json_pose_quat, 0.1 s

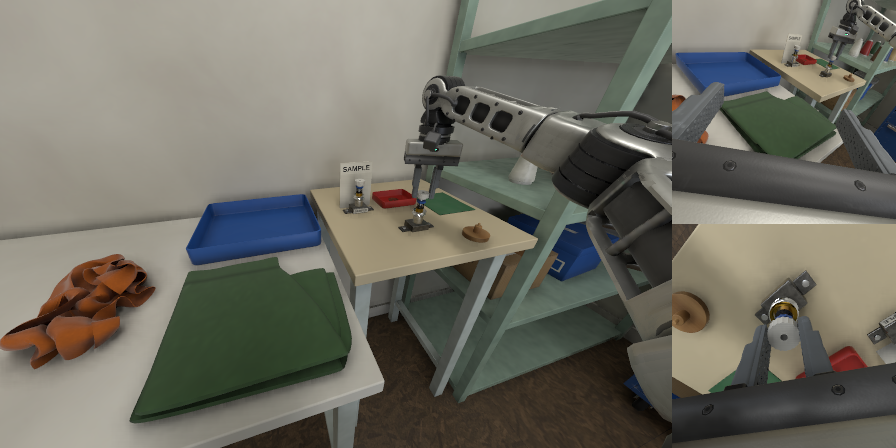R 527 -417 99, 0 0 -100, 54 84 0, 28. L 290 257 183, 64 -76 -7, -76 -65 2, 110. Base. Camera 125 -33 300, 81 -32 -49, -36 -93 0
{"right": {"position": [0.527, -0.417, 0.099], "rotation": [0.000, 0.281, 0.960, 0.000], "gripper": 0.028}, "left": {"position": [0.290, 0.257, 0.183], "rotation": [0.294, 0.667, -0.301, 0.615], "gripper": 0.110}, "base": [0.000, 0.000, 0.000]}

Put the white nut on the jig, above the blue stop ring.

{"right": {"position": [0.528, -0.417, 0.098], "rotation": [0.000, 0.516, 0.857, 0.000], "gripper": 0.018}}
